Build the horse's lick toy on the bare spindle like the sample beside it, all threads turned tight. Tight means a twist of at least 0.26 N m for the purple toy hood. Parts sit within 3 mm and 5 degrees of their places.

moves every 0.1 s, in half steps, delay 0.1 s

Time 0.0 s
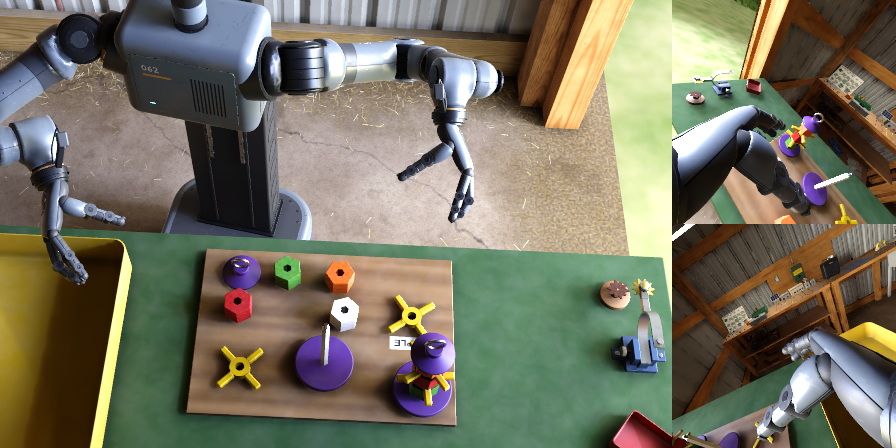C560 R411857443581545462455507411096t517487622i529606624m506607625r482607621e329887530 L558864476440549437421476557096t517513622i529394624m506393625r482393621e553897585

hold
R500496500 L500496500
R500488500e500488500 L500488500e500488500
R500474500e500474500 L500476500e498474501
R500462500e501462502 L500464500e498462501
R499454503e500456500 L501454502e500456500
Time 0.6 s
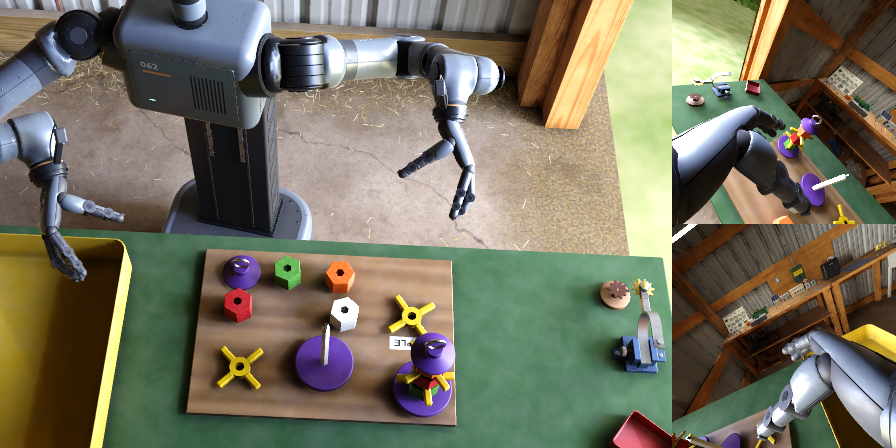C560 R411853443581545462455507411096t517487622i529606624m506607625r482607621e329884529 L558861476440549437421476557096t517513622i529394624m506393625r482393621e553895585

R498446501e500450496 L501444502e506450498
R500450500e500454496 L500450500e506454498
R500456500e499458498 L499456498e502458499
R500460500e500460500 L500460500e500460500
R500462500e501460502 L498462501e498462501
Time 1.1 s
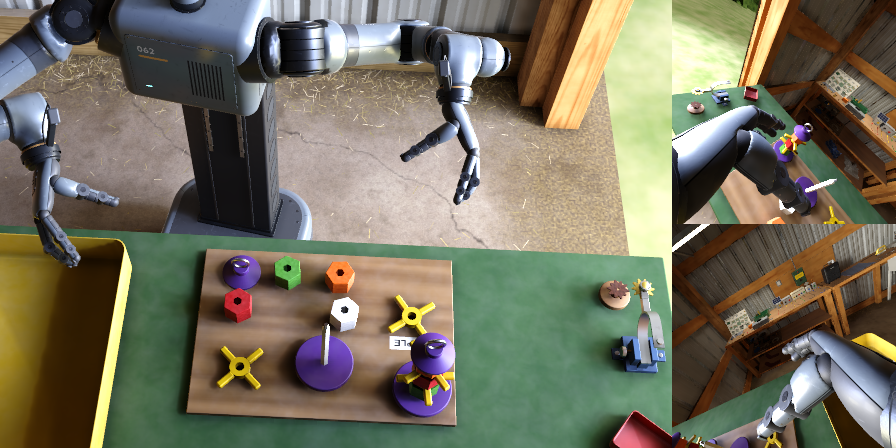C560 R411840443581545462455507411096t517487622i529606624m506607625r482607621e329872529 L558847476440549437421476557096t517513622i529394624m506393625r482393621e554882584

R500462500e501460502 L498460501e498460501
R500456500e500456500 L500456500e500456500
R500456500e500456500 L500456500e500456500
R500460500e500458500 L500460500e498458501
R500460500e500458500 L500458500e500458500
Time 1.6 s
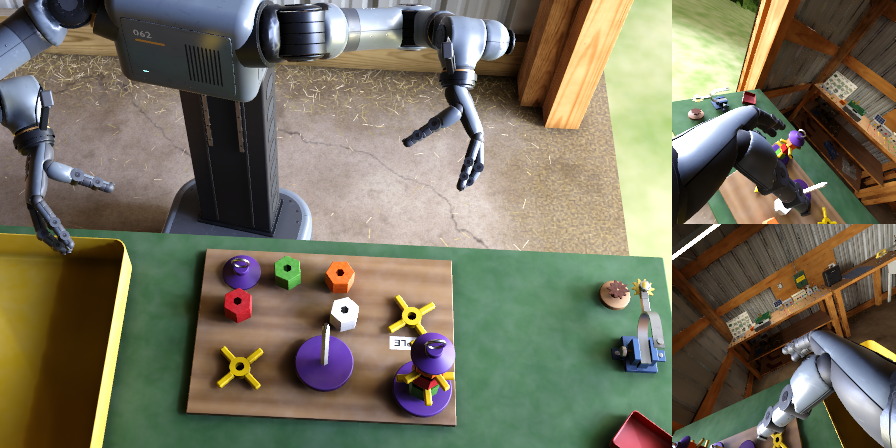C560 R411829443581545462455507411096t517487622i529606624m506607625r482607621e329861529 L558836476440549437421476557096t517513622i529394624m506393625r482393621e553871584

R501458502e500460500 L500460500e500460500
R500458500e500460500 L500460500e500460500
R500460500e500460500 L500460500e500460500
R500464500e499462503 L500464500e498462501
R500474500e499468507 L500474500e493470503
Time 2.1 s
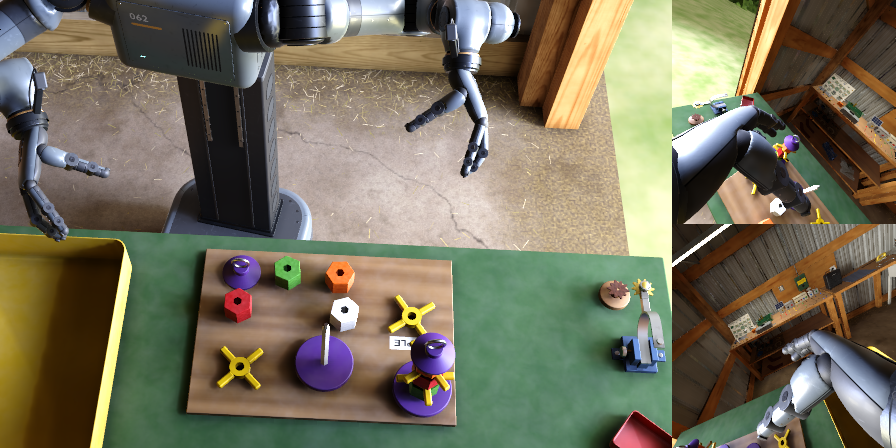C560 R411818443581545462455507411096t517487622i529606624m506607625r482607621e329850529 L558825476440549437421476557096t517513622i529394624m506393625r482393621e553860584

R498488501 L500488500e494484502
hold
R500500500
hold
L500498500
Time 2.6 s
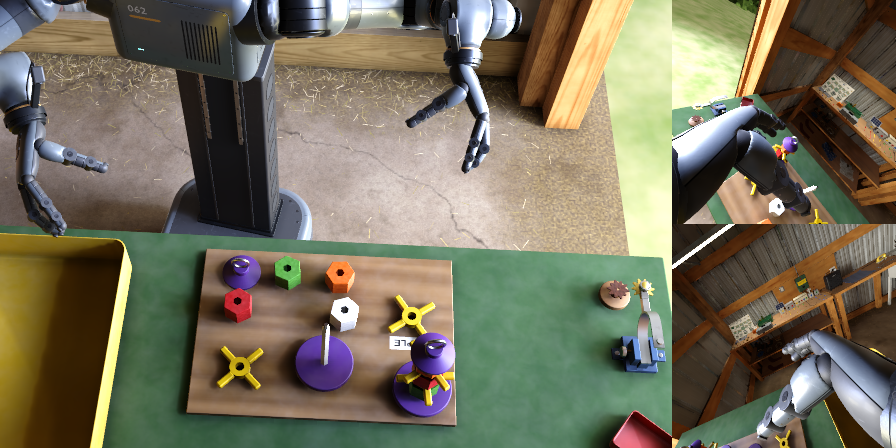C560 R411816443581545462455507411096t517487622i529606624m506607625r482607621e329846530 L558823476440549437421476557096t517513622i529394624m506393625r482393621e553856585

hold
B500500506
B500500519
L501500502 B499500537
R504500498 L503500503 B499500552
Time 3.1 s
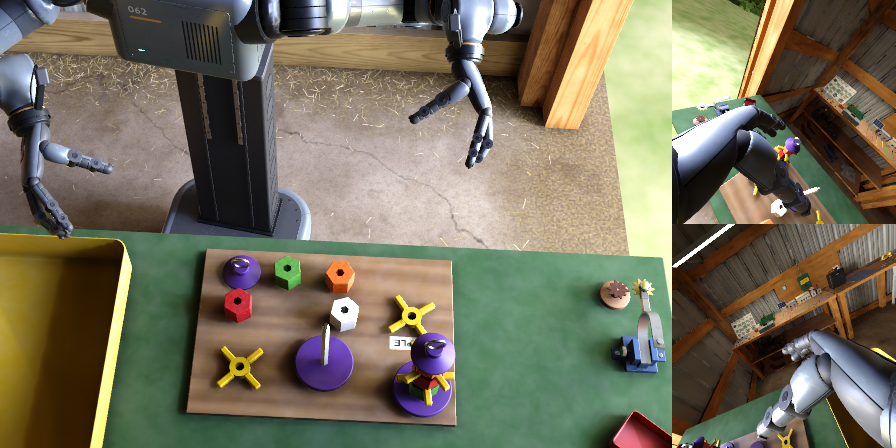C560 R415816442582545465457507410096t517487622i529606623m506607625r482607621e329846527 L560823479442549435420476554096t517513622i529394624m506393625r482393621e552856587

R507498501 L506500504 B499500563
B499500568
L501500502 B499500569
B499500565
B500500556
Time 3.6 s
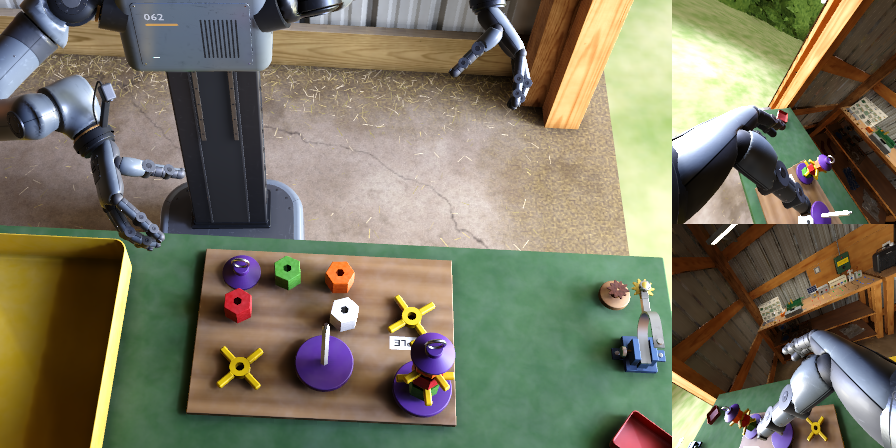C560 R449815439588545485480507402096t517487622i529606623m506607625r482607621e344845503 L581823511459548423409476534096t517513622i529394623m506393625r482393621e547856611

B500500544
B500500528
L498498496 B499500511
R495500498 L496498495
L497498497
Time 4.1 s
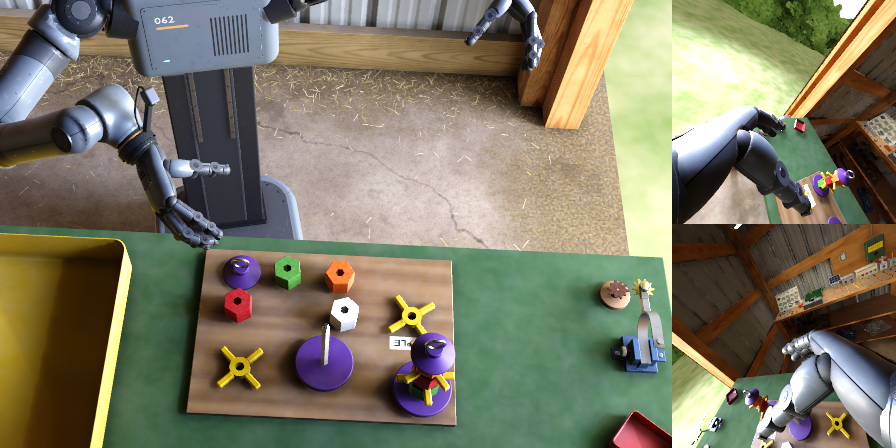C560 R465815441589545496492507401096t517487622i529606623m506607625r482607621e355845489 L588823527468548419406476523096t517513622i529394623m506393625r482393621e541856626

hold
R500500500
hold
hold
hold
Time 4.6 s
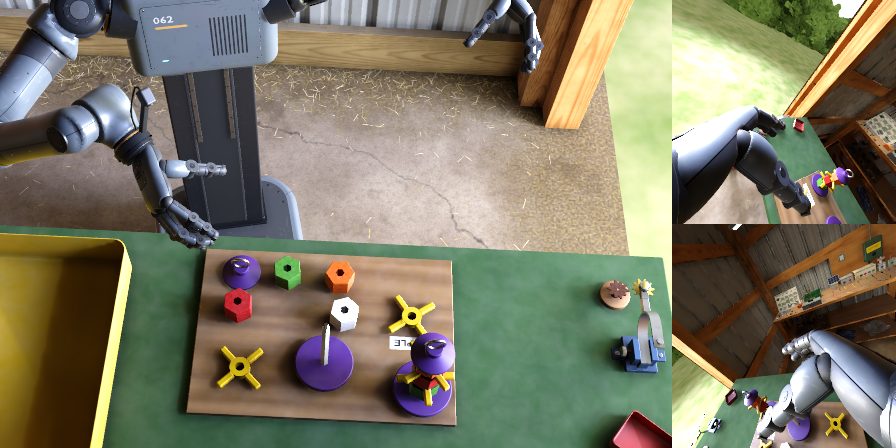C560 R464816440589545495491507401096t517487622i529606623m506607625r482607621e355846490 L587823526468549419406476523096t517513622i529394624m506393625r482393621e542856625

hold
hold
L498500496498500501500
L496498491496500506500
L495496483490500513500
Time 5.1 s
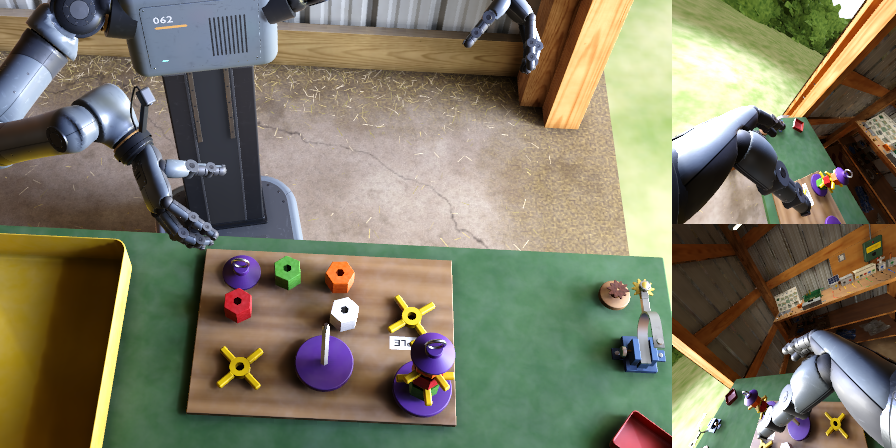C560 R464816440589545495491507401096t517487622i529606623m506607625r482607621e355846490 L587823526467548418406476523096t517513622i529394623m506393625r482393621e542856625

L491496474486500517500e504504494
L485494465480500524500e504504494
L479490457477500532500e507506491
L477488451474500540500e509510485
L474486446471500550500e510512483
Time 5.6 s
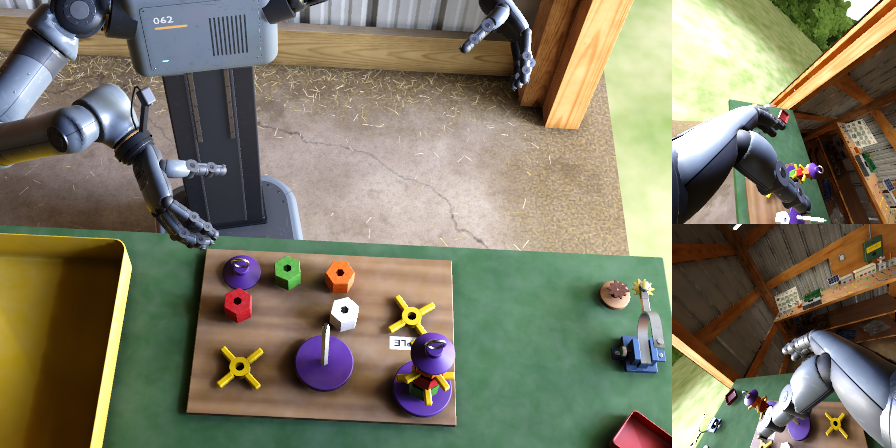C560 R464815441589545495491507401096t517487622i529606623m506607625r482607621e355846490 L583820516459525412413459529096t517513622i529394624m506393625r482393621e543857623

L473484442468500557500e511514480
L471482438468502566500e513514479
L471482438469504575500e514514477
L474482439471504583500e513516475
L474484441472504591500e511516476
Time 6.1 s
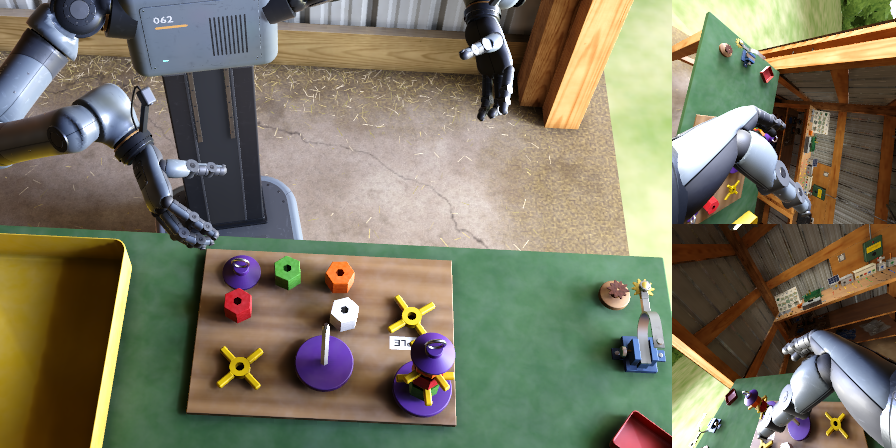C560 R464815440589545495491507401096t517487622i529606623m506607625r482607621e355845490 L575814500459474413450427546096t517513622i529394623m506393625r482393621e547861618

L477490442474506601500e510516474
L479496442480510609500e511516471
L483504440484512614500e512516468
L484516437489514620500e512516468
L481530436493516625500
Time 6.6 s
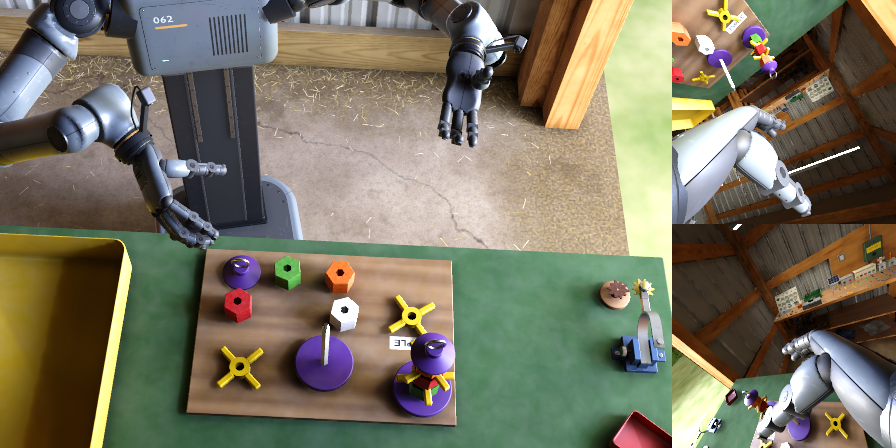C560 R464815441589545495491507401096t517487622i529606623m506607625r482607621e355845490 L571812484504436423532428561096t517513622i529394623m506393625r482393621e550865610

L478542435499518627500
L474554435505518631500
L468566436509518631500
L458578438514518631500
L448586440517516630500
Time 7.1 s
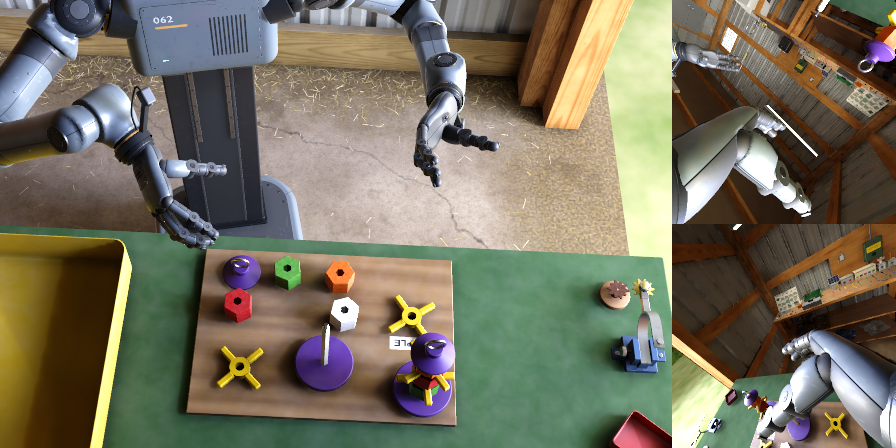C560 R464816441589545495491507401096t517487622i529606623m506607625r482607621e355845490 L566828466552477418585508552096t517513622i529394623m506393625r482393621e553868601

L434592444520512626500e510512463
L422596447523508623500e511510460
L415600456528504619500e512506462
L410602469532500613500e511502465
L404604481535494605500e511502465
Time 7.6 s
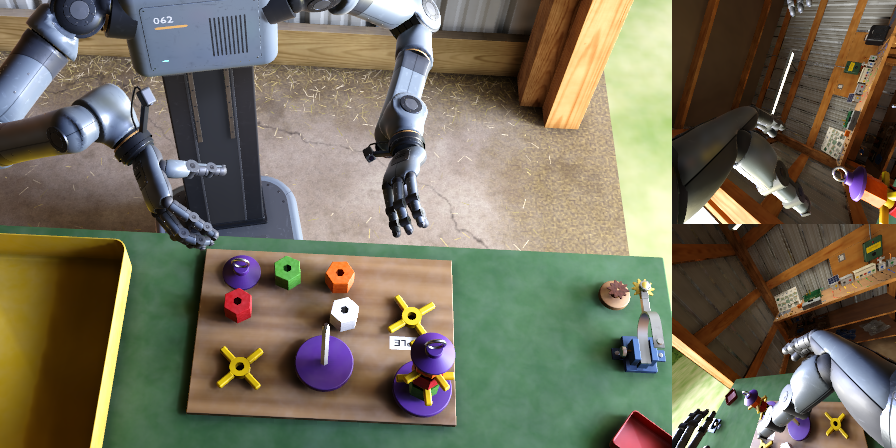C560 R464816440589545495491507401096t517487622i529606623m506607625r482607621e355845490 L546857452530550419534574559096t517513622i529394623m506393625r482393621e556872590

L404600494539488594500e511500465
L403600507541484585500e511498465
L410596518542482571500e512496467
L420590526542478562500e512496467
L428584536540476552500e511494469
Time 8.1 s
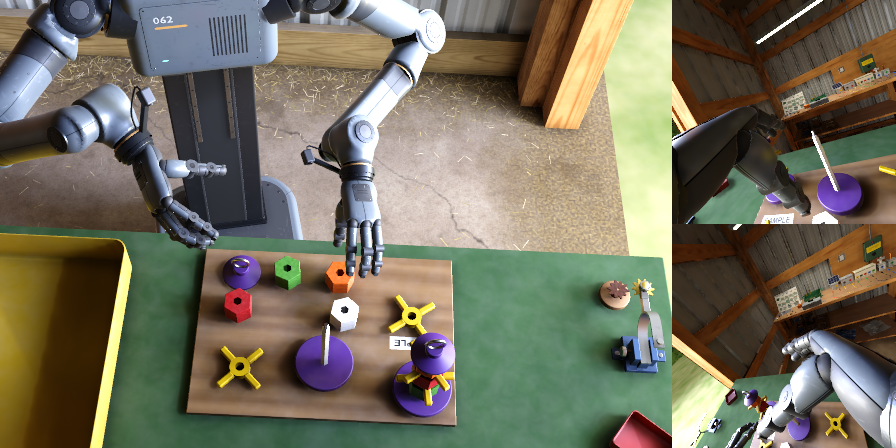C560 R464816440589545495491507401096t517487622i529606623m506607625r482607621e355846490 L519885454486583445469549582096t517513622i529394623m506393625r482393621e558873581

L440576542538478542500e509494474
L449566544537478534500e507494477
L459556542533480525500e506496478
L467548540528482518500e505496481
L476538535521484513500e504496485
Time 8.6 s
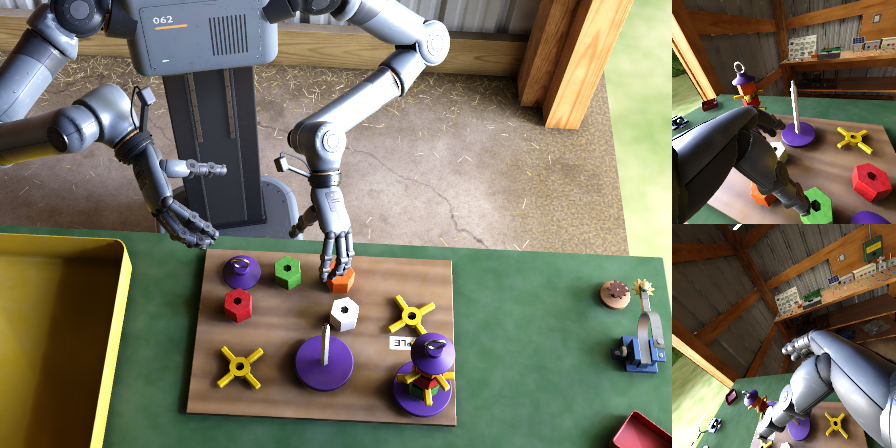C560 R464816441589545495491507401096t517487622i529606623m506607625r482607621e355845490 L504904466467589468440507580096t517513622i529394623m506393625r482393621e559872574

L483528527517488508500e503496488
L489520520513492505500e502498490
L494510511508494503500e502498495
L498504505e501498497
hold
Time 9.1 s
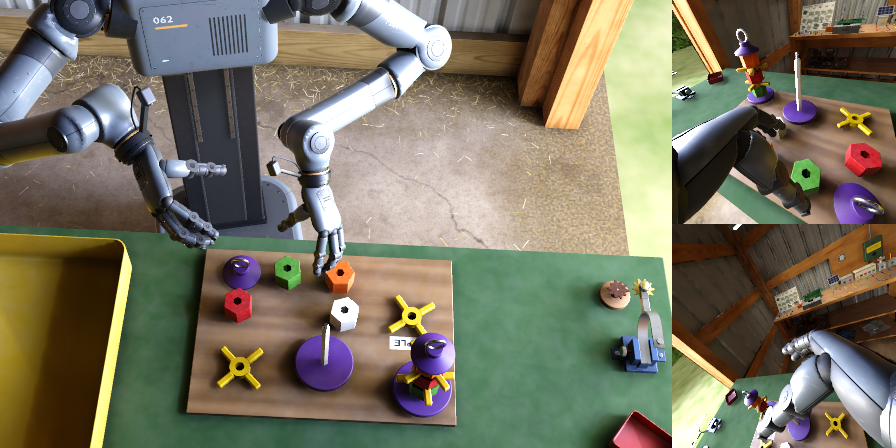C560 R464815440589545495491507401096t517487622i529606623m506607625r482607621e355845490 L501910472464590475433494574096t517513622i529394623m506393625r482393621e560871572

hold
L500500500
hold
Lm500505500r500501500
Lm500529496r502518501
Lm500553478r504547491
Li500501500m500553461r505562462
Lm500533456r503546446
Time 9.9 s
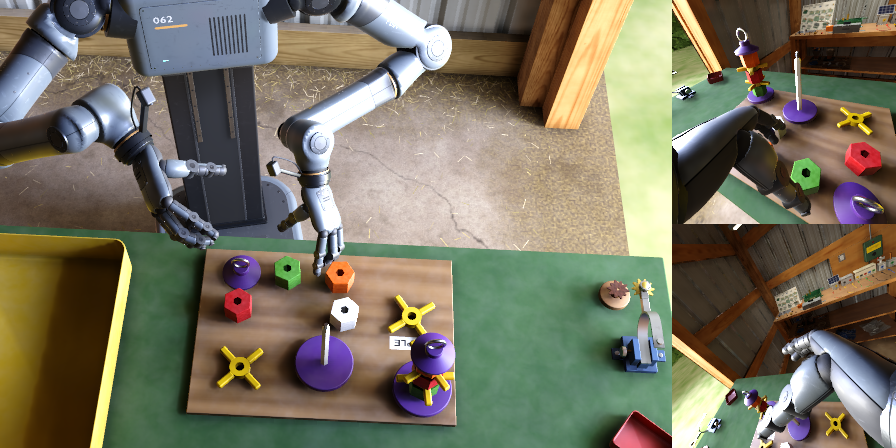C560 R464816440589545495491507401096t517487622i529606623m506607625r482607621e355845490 L501910473464590475433494574088t517513622i529394623m506423619r484414621e560871571

hold
hold
Lm500501496r500500495
Lt500498501i499506502
L496514502t500493502i499513502r500500499
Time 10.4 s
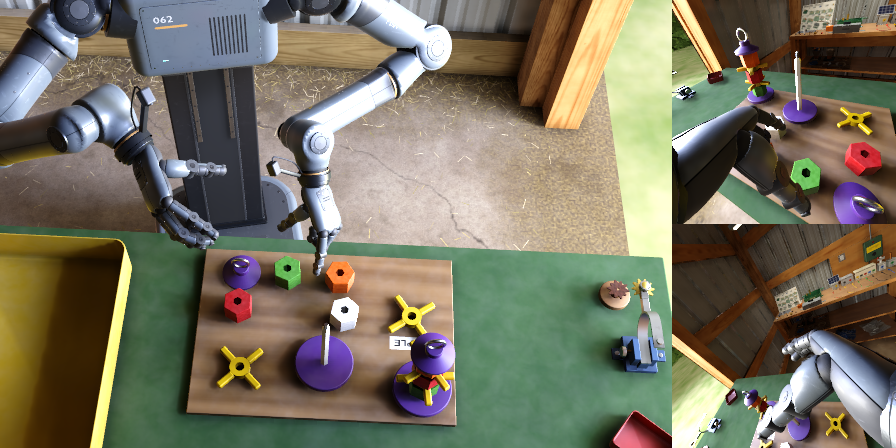C560 R464816440589545495491507401096t517487622i529606623m506607625r482607621e355845490 L501910473464590475433494574071t517513622i529395624m506456576r487460568e560871571

L491528504t500489502i499516501
L489536505t500490501
L488536503500498500500t500489500i500502499
L489538500t500499500i500501500
L486538497t500495500i500507500m500500499r500500499
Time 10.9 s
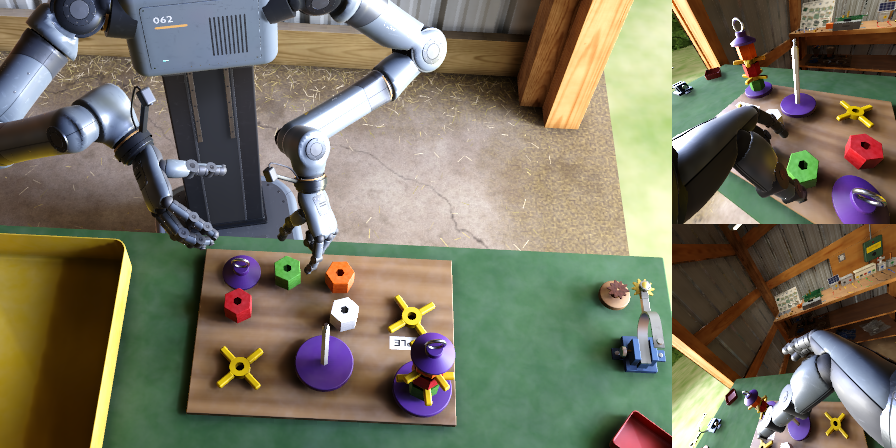C560 R464816440589545495491507401096t517487622i529606623m506607625r482607621e355845490 L499917473465590475432494573050t517500624i527412625m506457575r487460567e557874573

L487534495t500497500i500501500m500499500r500499500
L488532492i500503500
L491528493t500501500m500500501r500500501e490510491
L489524494t500497500i500504500e492508492
L491518495i500504500e493508494
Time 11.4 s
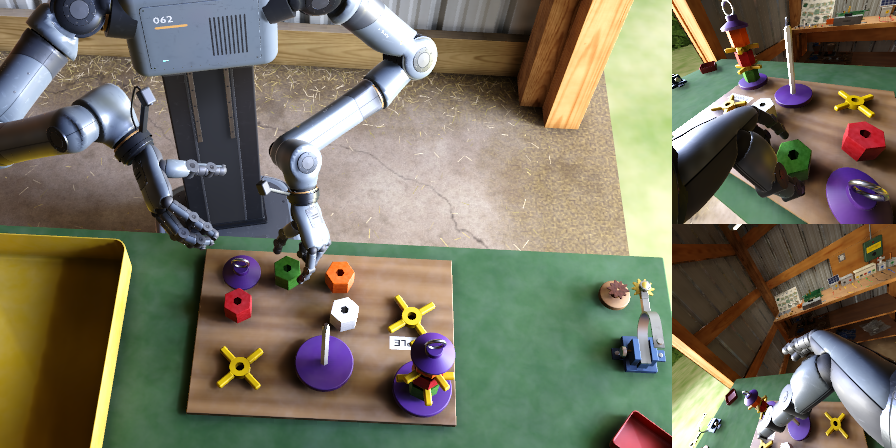C560 R464816440589545495491507401096t517487622i529606623m506607625r482607621e355845490 L496926472465590475432494573044t517496624i527415625m506456575r487459567e553878571

L494514496t500497500e494508496
L497510497t500498500e497504497
Lt500498500
hold
Lt500498500i500503500
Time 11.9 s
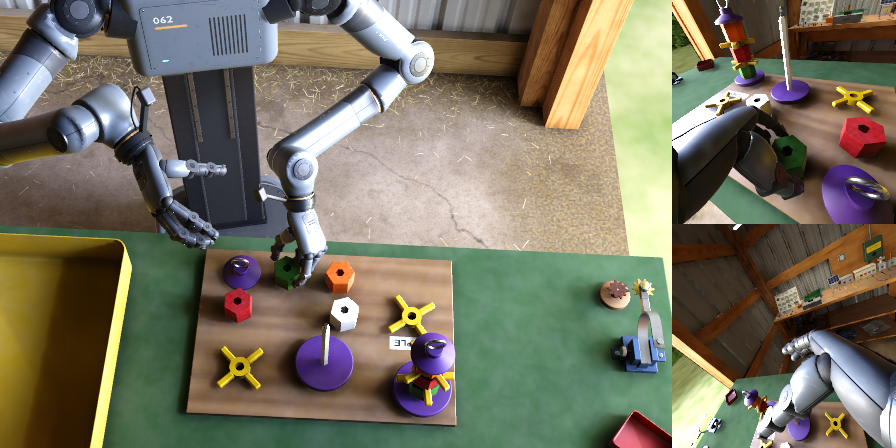C560 R464815440589545495491507401096t517487622i529606623m506607625r482607621e355845490 L494930471465590475432494573038t517492624i527419625m506456575r487460567e552880570

Lt499497500i499505500
hold
Lt500497500i500499500
Lt500497500
Lt500497500
Lt500497500
Lt500499500i500502500
Lt500495499i499507499m500500498r500500498
Lt501490499i499512499m500500497r500500497
Lt501488498i499512498
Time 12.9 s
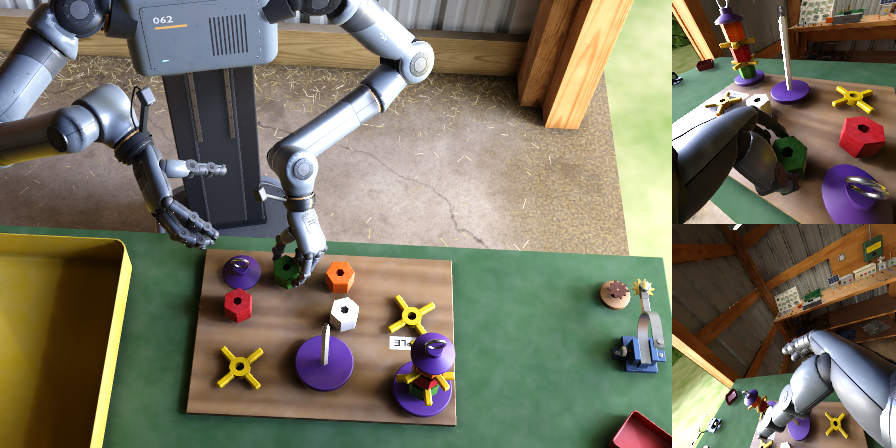C560 R464816440589545495491507401096t517487622i529606623m506607625r482607621e355845490 L494930471465590475432494573032t517487624i526422625m506456575r487460567e552880570

Lt501488499m500500497r500500497
Lt501486499i499513498m500500497r500500497
Lm500500497r500500497
Lt502486498m500500497r500500497
hold
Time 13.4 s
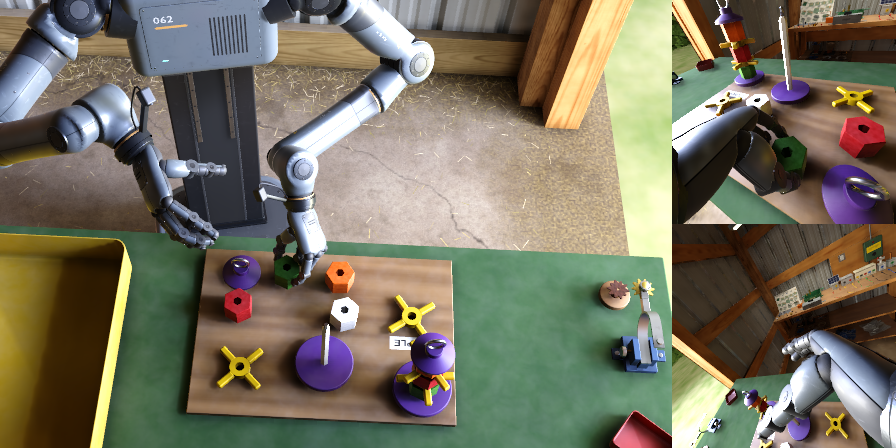C560 R464816440589545495491507401096t517487622i529606623m506607625r482607621e355845490 L494930471465590475432494573029t516485624i526423625m506456570r487460562e552880570

Lm500500497r500500497
L500496500
L500478500i499514498m500500497r500499498
L502456499
L511432491
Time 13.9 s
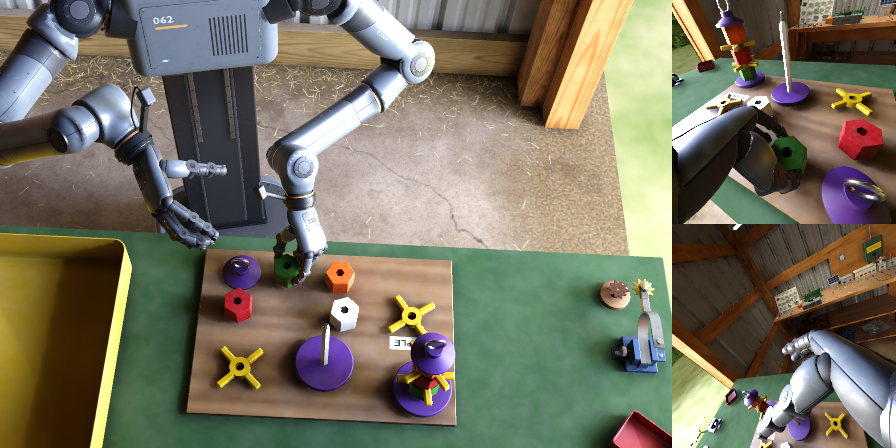C560 R464816440589545495491507401096t517487622i529606623m506607625r482607621e355845490 L494927471465590475432494573029t515485623i526423625m506456565r487459558e552879570

L521416478500502500500t503487499m500499498r500499499e527474477
L532414464500506500500e534464468
L542420451500508500500e533462466
L549426446500508500500e531462465
L548428444500506500500e528462464
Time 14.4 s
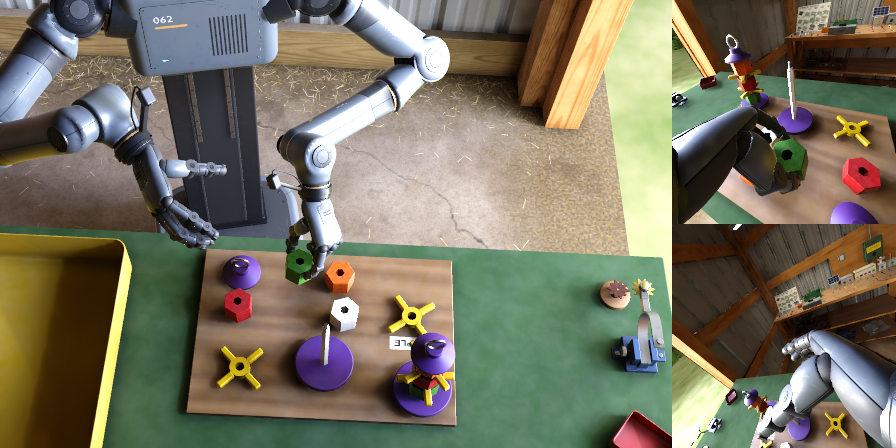C560 R464816440589545495491507401096t517487622i529606623m506607625r482607621e355845490 L502906462463590476435494576030t516486624i526423625m506455563r487458557e559872564

L548430444500506500500e523462464
L548430444499508498500e522460464
L546432441499508498500e517462460
L546436434500506500500
L542440427500506500500
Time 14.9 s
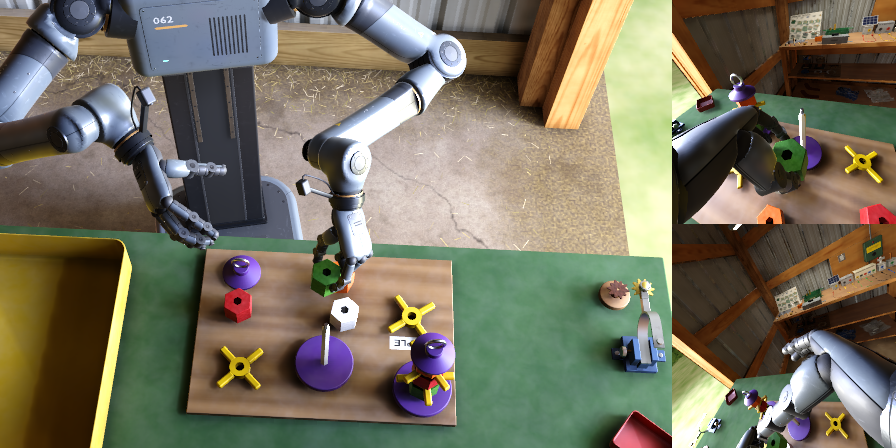C560 R464816441589545495491507401096t517487622i529606623m506607625r482607621e355846490 L515887446462590479440493580030t516486624i526423625m506455563r487458557e565862554

L539444424500506500500
L531454432
L521468447497502499500
L511482471497502499500
hold
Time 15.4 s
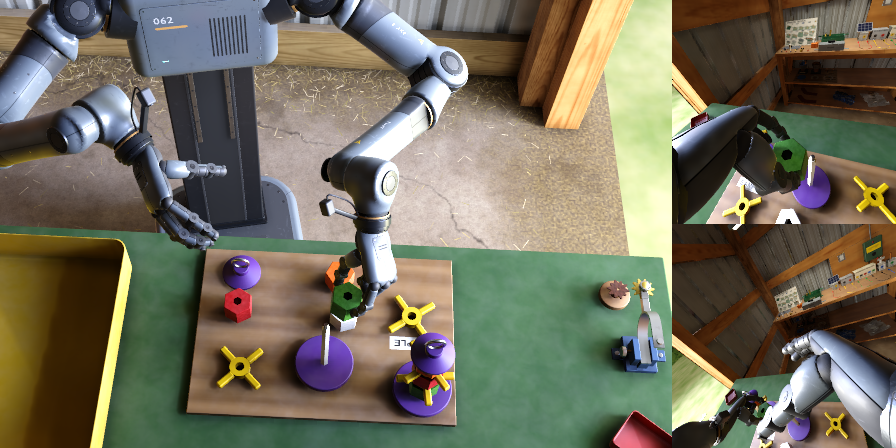C560 R464816440589545495491507401096t517487622i529606623m506607625r482607621e355846490 L524875428461590480443494582030t516485624i526423625m506455563r487458557e564856540

hold
Lt504486498r500499499
hold
L500500500
L491498495
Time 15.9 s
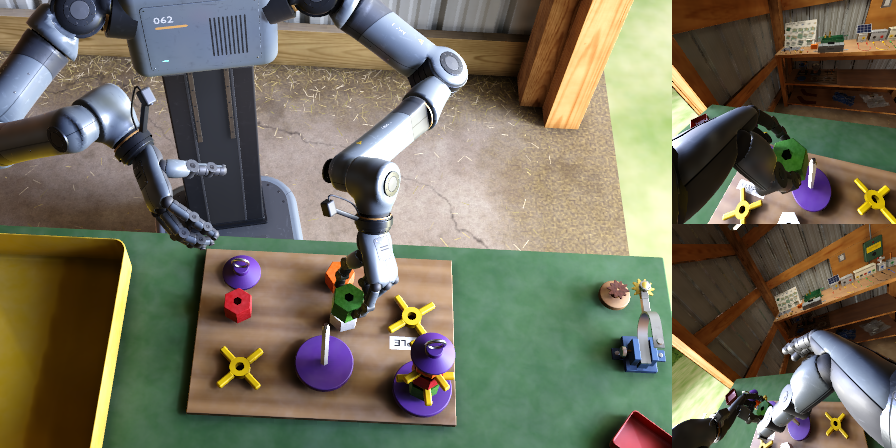C560 R464816440589545495491507401096t517487622i529606623m506607625r482607621e355846490 L524875428461590480443494582030t517485624i526423625m506455563r486457556e564856539

L475496483503498497500
L459496472503496492500
R497500499 L453500466502496490500
L459508472503496492500
L478518485504496494500
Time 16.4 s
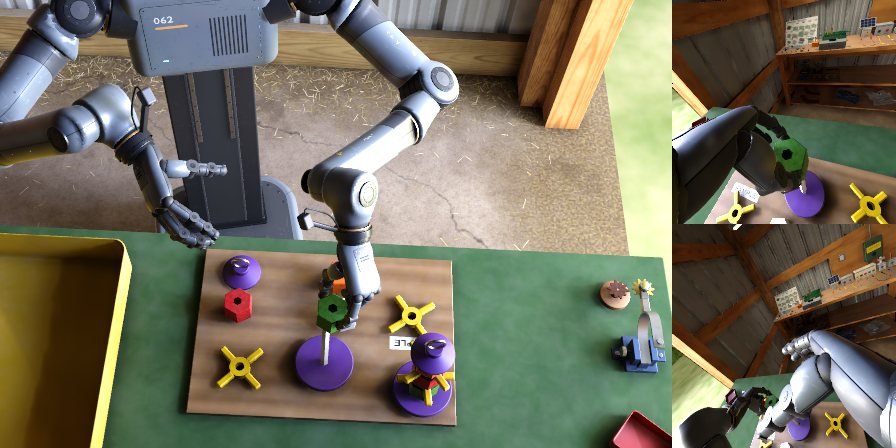C560 R464816440589545495491507401096t517487622i529606623m506607625r482607621e355846490 L516876422466592481441495581030t517485624i526423625m506455563r486457556e559856531

L495526498502496495500
L501528502e499504503
L501528502
L500526500
L498532501
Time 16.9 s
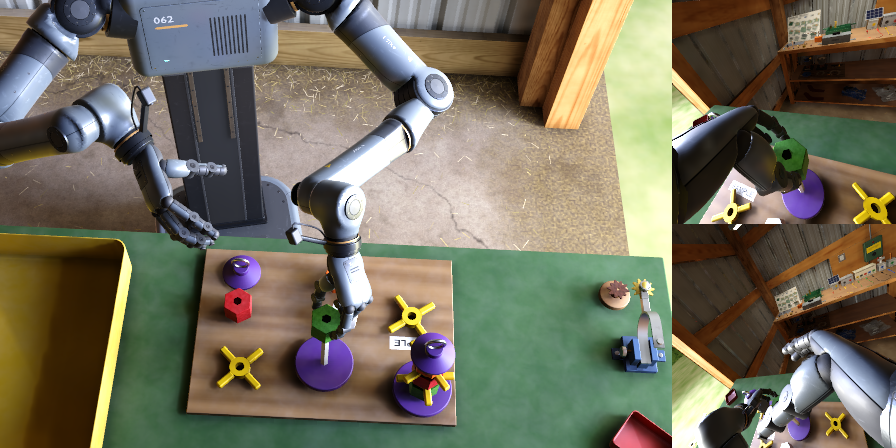C560 R464815441589545495491507401096t517487622i529606623m506607625r482607621e355846490 L514883421469593482439496579030t517485624i526423625m506455563r486457556e556857528

L500542500
L502558499
L500572500t501486498
L500582500
L500588500e488524512
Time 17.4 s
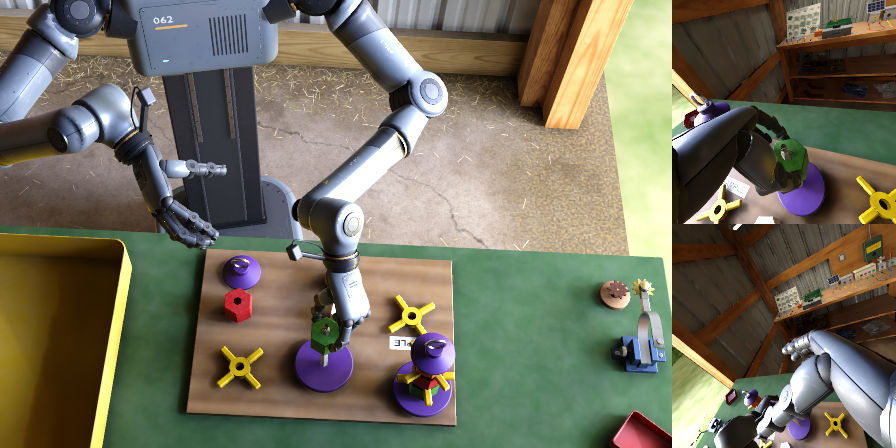C560 R464816440589545495491507401096t517487622i529606623m506607625r482607621e355846490 L514898421469593482439495579030t517485624i526423625m506455563r486457556e554862530

L500586500e487522510
L498584501e483526507
R501500502 L501574502e483524507
L501554502e486518504
L501534502t502493500i499508499e492510501
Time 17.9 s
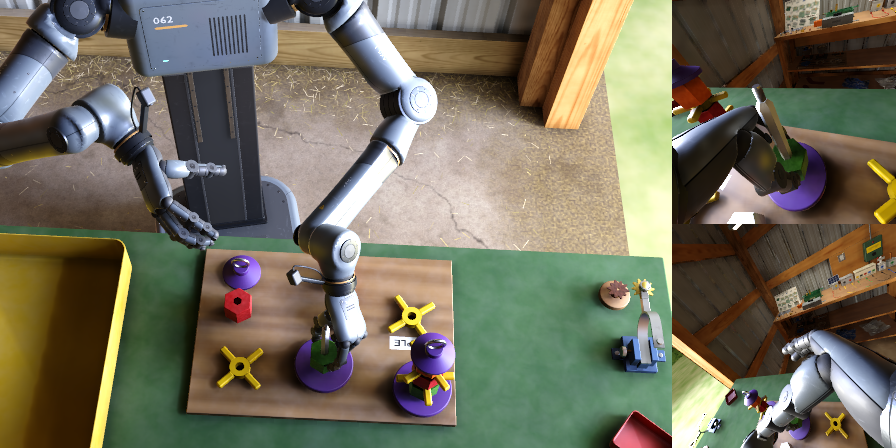C560 R464816440589545495491507401096t517487622i529606623m506607625r482607621e355846490 L515920421470594482440496580030t516485623i526423625m506455563r486457556e550869533

L500516500t500499500i500501500
L500506500500498500500t500501500i500499500
Lt500501500i500498500
Lt500502500i500498500
Lt500502500i500498500
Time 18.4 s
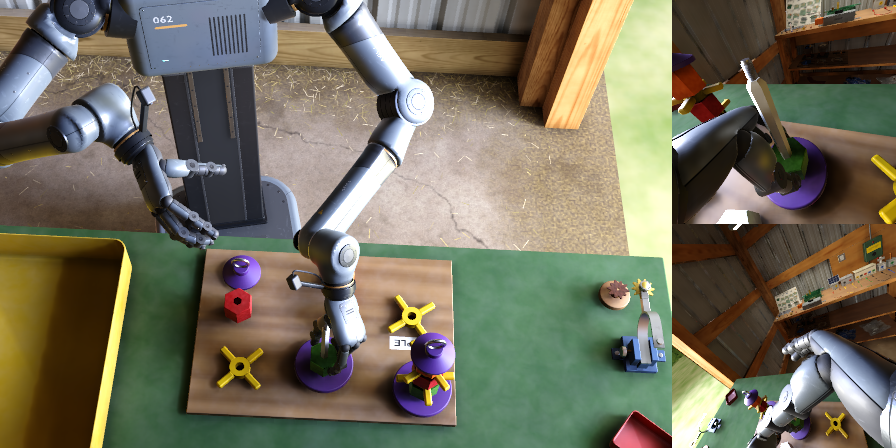C560 R464816441589545495491507401096t517487622i529606623m506607625r482607621e355845490 L515924421470593482439496579033t516487624i526421625m506455563r486457556e549871533

Lt501507500i501493500m500501504r500501503
Lt501508500i501492500m500502507r500501505
Lm500501508r500501505
L500498500t500503500m500500506r500501505
Lm500499505r500501505
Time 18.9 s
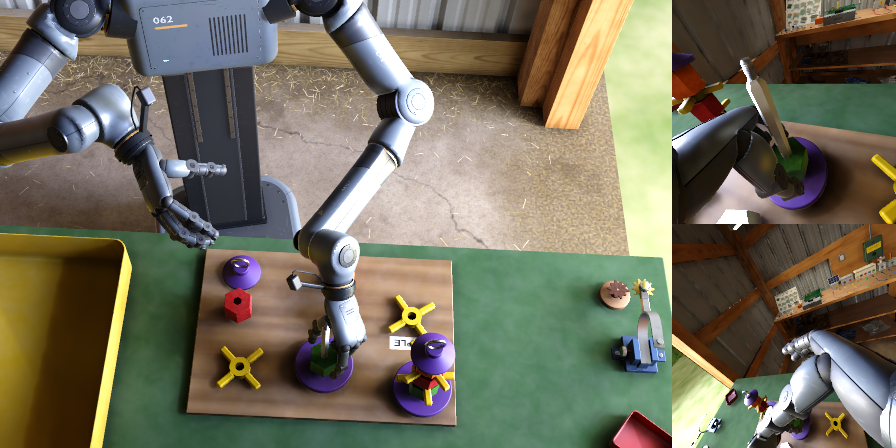C560 R464816441589545495491507401096t517487622i529606623m506607625r482607621e355845490 L515924421470594482439496579044t517495624i527413625m506457571r487458561e549871533

Lr500501505
Lr500501503
Lm500500501
hold
L503488503
L512466508
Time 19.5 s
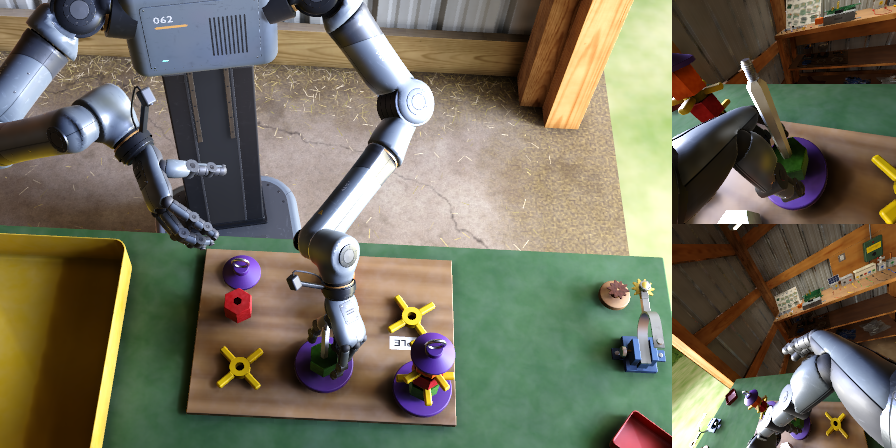C560 R464816441589545495491507401096t517487622i529606623m506607625r482607621e355845490 L515924421470594482439496579045t517496624i527412625m506456575r487460566e549871533

L520448522500502500500
L524438544501508502500
L519450568501512502500
L509482586499516503500e549476572
L485510585500520504500t500496500i500504500e537484569
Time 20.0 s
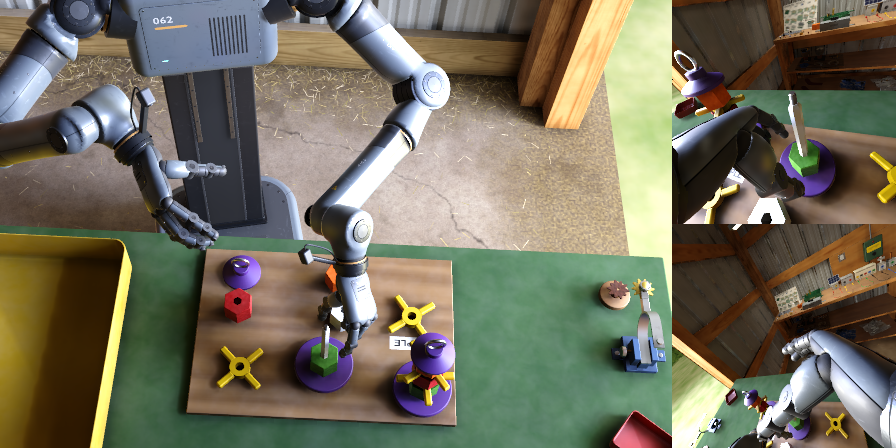C560 R464816440589545495491507401096t517487622i529606623m506607625r482607621e355846490 L519911430468593483443495582045t517496624i527412625m506456575r487460566e558866541

L452520571500522504500e516498547
L424520546502522504500
R497500497 L406514519502524504500t500499500
L398510496500524504500t500495500i499506500m500500498r500500499
L402506480500524504500t500499500i500500499m500500501r500500501
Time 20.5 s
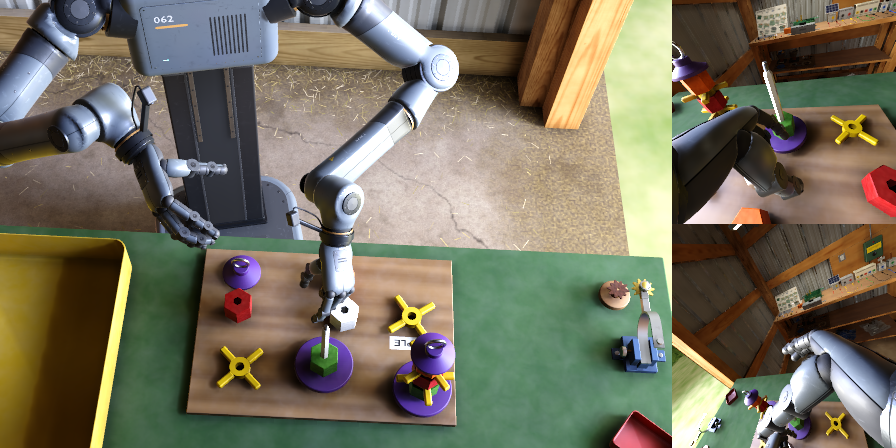C560 R464815441589545495491507401096t517487622i529606623m506607625r482607621e355845490 L505915446462592490460494592040t517493624i527416625m506456575r487460566e561867550

L412504462500524504500t500497500i500504500m500500499r500500499
L428500440500522504500t500501500i500497500m500500501r500500501
L450500421502520504500e462486418
L473502407501518502500e463476416
L486508412499514503500t500501500e463478429
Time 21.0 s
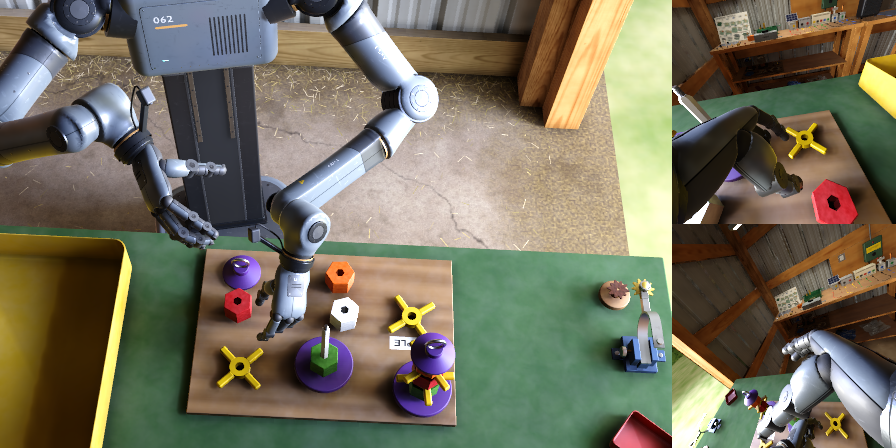C560 R464815441589545495491507401096t517487622i529606623m506607625r482607621e355845490 L483916434458591499481492598037t517491624i527417625m506456575r487460567e550869533

L486520438499510503500
L487522466
L494512487
L501502497498500501500
R501500502
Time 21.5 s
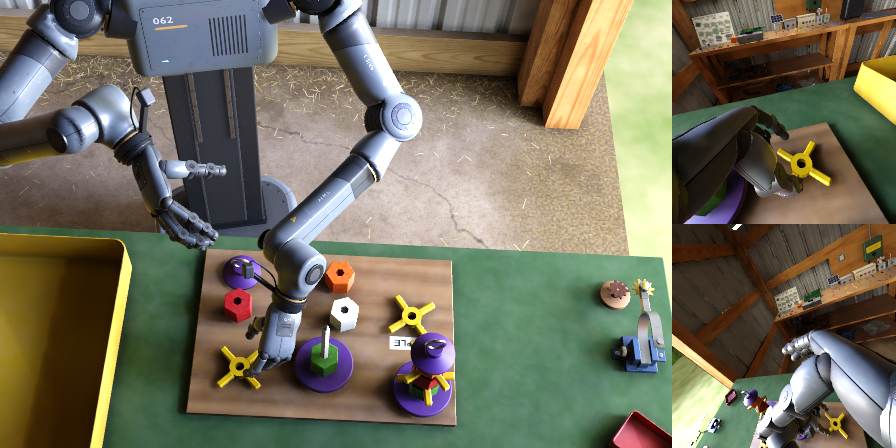C560 R464816440589545495491507401096t517487622i529606623m506607625r482607621e355845490 L479920419456590503489492599038t517491624i527417625m506456575r487460567e542866521

hold
L500510500i500501500
L497526497500498500500t501496500i500505500m500500499r500500499
L492542497500496500500t500499500i500501500m500500501r500500499
L486552497500494500500t500498500i500502500m500501500
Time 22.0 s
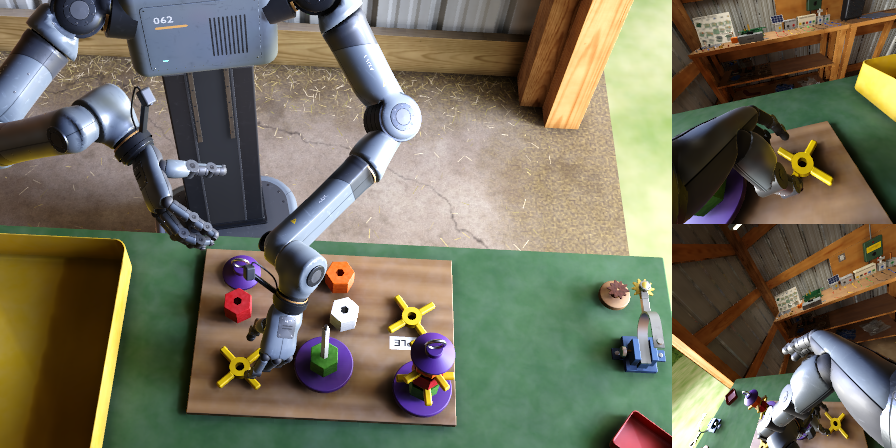C560 R464816440589545495491507401096t517487622i529606623m506607625r482607621e355846490 L480923419456590502488492599037t517491624i527418625m506456575r487460567e541868521

L481554497i500499500m500500501r500500501
L480544498i500499500r500500501
L482534499
L487524501t500501500
L494518502
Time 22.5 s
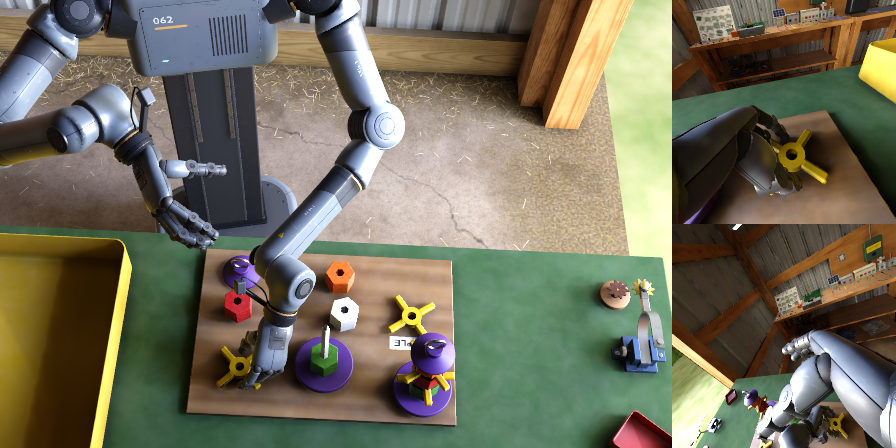C560 R464816440589545495491507401096t517487622i529606623m506607625r482607621e355846490 L475935418456590501486492599035t517489624i527419625m506456575r487460567e534873521

hold
L497516503m500500499
hold
hold
R498500496 L497506503t500497500i500503500
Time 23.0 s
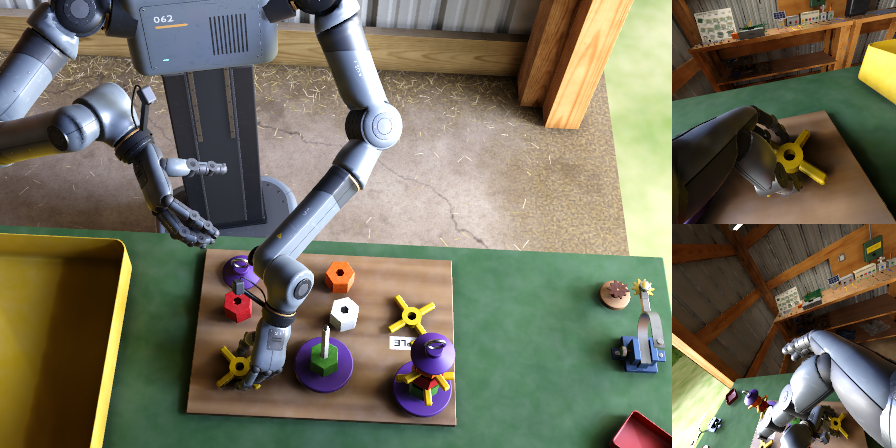C560 R464815441589545495491507401096t517487622i529606623m506607625r482607621e355846490 L475935418456590500486493599035t517489624i527419625m506456575r487460567e533873521

L497496503i500504500r500500499
L496494502t500493500i499509500m500500497r500500497
Lt500490499i499511499
L503498501t500489499i499510499m500500497r500500497
Lt500501500i500501500m500500503r500500502
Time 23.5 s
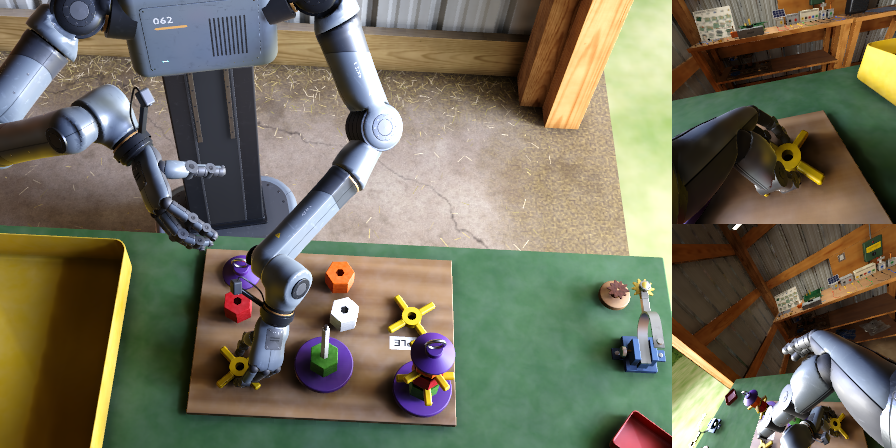C560 R464816440589545495491507401096t517487622i529606623m506607625r482607621e355846490 L474934418456590501486492599025t517483624i526426625m506456572r487460565e533873521

R503500501 Lt500501500i500500501m500500503
Lt501497500i500504500m500500501r500500501
Lt500491499i499509498m500500497r500500497
Lt500494500i499506499
Lt500494499i499506499m500500497r500500497
